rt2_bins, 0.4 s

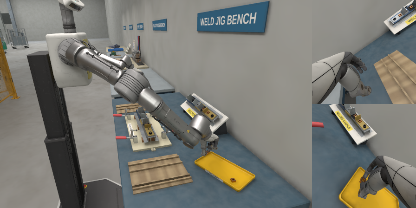R 679 -478 49, 0 0 -100, 86 50 0, 4, tips 17 36 122, 18 66 123, 7 48 68, -11 46 61. L 493 499 187, 0 0 -100, -100 -8 0, 50, tips 13 -18 134, 26 -83 136, 7 -84 136, -11 -44 71. Base. Camera 247 -1246 649, 21 91 -36, 97 -23 -3

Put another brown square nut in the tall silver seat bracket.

0 101 193 154 129 128 201 255 128 128 128 128 128 128 128 128 128 128 128 128 128 128 128 128 128 128 133 128 128 128 128 128 128 128 128 128 128 128 128 128 128 128
